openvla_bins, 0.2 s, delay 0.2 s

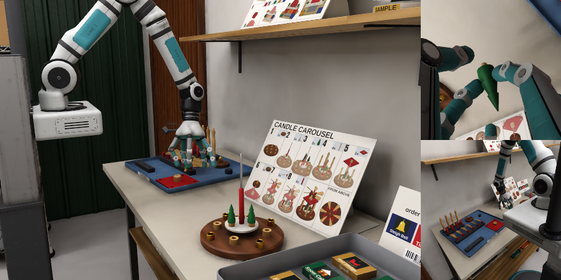R -74 82 1364, -3 99 -10, 95 6 31, 131, tips 0 -43 146, 14 -4 147, 52 72 147, -52 72 147, -16 -4 148. Base. Camera 506, -2 -98 -22

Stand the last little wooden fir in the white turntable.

147 131 98 126 183 113 213 128 128 128 128 128 128 128 128 128 128 128 128 128 128 128 128 128 128
